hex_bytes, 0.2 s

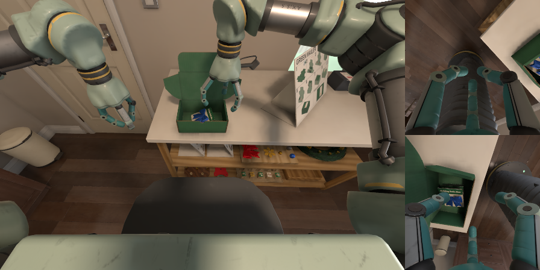R 66 299 392, -1 100 0, -29 0 -96, 93, tips 0 -55 147, 48 27 147, -47 27 146. L -242 318 302, 1 100 0, 31 0 95, 21, tips 0 19 147, 16 -9 146, -16 -9 146. Base. Head 0 52. Camera 487, 0 79 62, 100 0 0

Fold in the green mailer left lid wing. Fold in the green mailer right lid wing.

89675A77C7EA7C379977280081A8007B37D18008557D08007B792A7748067D2764D9A800800800800800800800800800800800800800800
